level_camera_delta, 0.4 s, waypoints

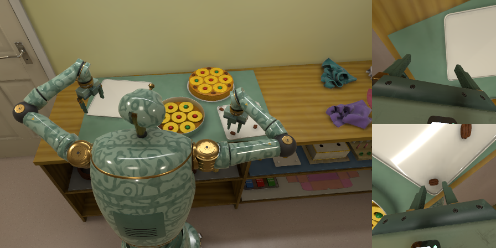R 224 1018 877, 1 100 -2, 88 -2 -47, 40. L -477 910 960, -1 100 0, 48 0 88, 110. Base. Camera 1078, -1 75 67, 100 2 0

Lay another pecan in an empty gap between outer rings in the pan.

R500507500500502500497 L500500500501500500500 B500500500
